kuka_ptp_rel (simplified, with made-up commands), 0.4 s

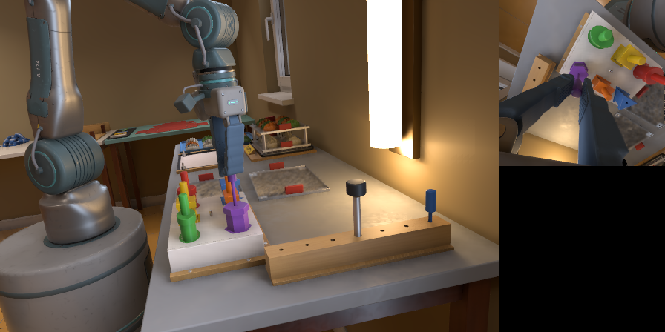R joints 42 6 116 0 58 -48, 343 -282 166, -1 1 -100, -10 99 1, 14. Torso joints 106. Base. Camera 197 -886 336, 28 92 -26, 94 -32 -11

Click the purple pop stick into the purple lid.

PTP_REL {A1 0.08, A2 2.90, A3 3.32, A4 0.00, A5 -6.24, A6 -0.09}
GRIP(0.4)
